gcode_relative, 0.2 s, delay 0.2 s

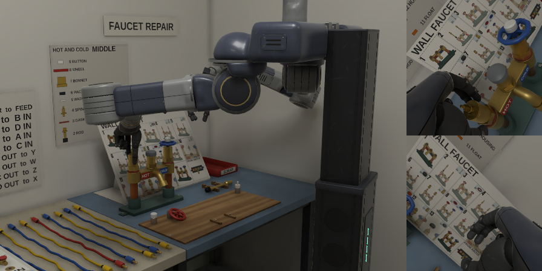R 491 -303 1092, 0 0 -100, 100 -5 0, 30, tips 15 24 124, 24 69 126, 6 69 125, -10 40 66, -21 39 60. L 556 -6 999, 0 1 -100, -74 67 1, 37, tips 15 -20 124, 24 -73 126, 6 -73 125, -10 -41 66, -21 -39 59. Base. Camera -394 1158 1380, 50 -84 -20, -86 -51 0

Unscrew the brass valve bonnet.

T1 G91 G1 X0.0 Y0.0 Z0.0 A0.0 B0.0 C0.0 S30.0
T2 G91 G1 X0.6 Y0.4 Z0.6 A-0.2 B-0.1 C-15.8 S37.6
